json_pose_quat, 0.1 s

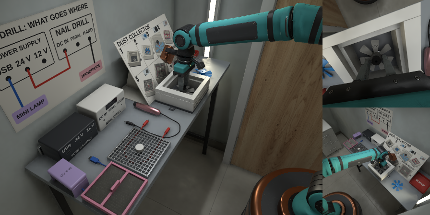R 669 -273 57, 0 1 -100, 34 94 0, 35. Camera 564 585 621, 18 -76 -63, -97 -23 -1
{"arm": {"position": [0.669, -0.273, 0.057], "rotation": [0.003, -0.175, -0.985, -0.002], "gripper": 0.035}}

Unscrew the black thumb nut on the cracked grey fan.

{"arm": {"rotation": [0.002, -0.465, -0.885, 0.001]}}
